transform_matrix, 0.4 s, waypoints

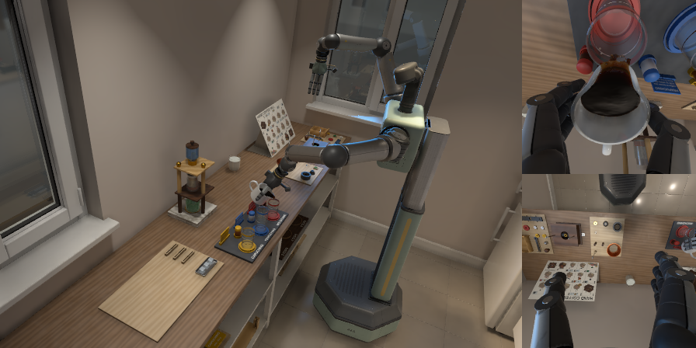R 524 -193 562, 0 0 -100, 0 100 0, 126, tips 0 -75 145, 23 74 147, 0 74 147, -23 74 147. L 625 321 138, 49 -1 -87, 4 100 1, 80, tips 0 51 145, 23 -42 146, 0 -47 147, -23 -40 147. Base. Camera 192 1832 1198, 24 -82 -52, -94 -33 9
right matrix: -1.000 0.000 -0.002 0.524 0.000 1.000 -0.002 -0.193 0.002 -0.002 -1.000 0.562; gripper: 0.126; thumb: 0.000 -0.075 0.145; index: 0.023 0.074 0.147; middle: 0.000 0.074 0.147; ring: -0.023 0.074 0.147
left matrix: -0.873 0.039 0.486 0.625 0.037 0.999 -0.013 0.321 -0.486 0.007 -0.874 0.138; gripper: 0.080; thumb: 0.000 0.051 0.145; index: 0.023 -0.042 0.146; middle: 0.000 -0.047 0.147; ring: -0.023 -0.040 0.147
base: 0.000 0.000 0.000

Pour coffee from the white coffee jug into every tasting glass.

right matrix: -1.000 0.000 -0.003 0.525 0.000 1.000 -0.001 -0.193 0.003 -0.001 -1.000 0.562
left matrix: -0.854 0.038 0.520 0.626 0.035 0.999 -0.016 0.320 -0.520 0.005 -0.854 0.140; gripper: 0.065; thumb: 0.000 0.021 0.142; index: 0.023 -0.025 0.144; middle: 0.000 -0.029 0.146; ring: -0.023 -0.024 0.145
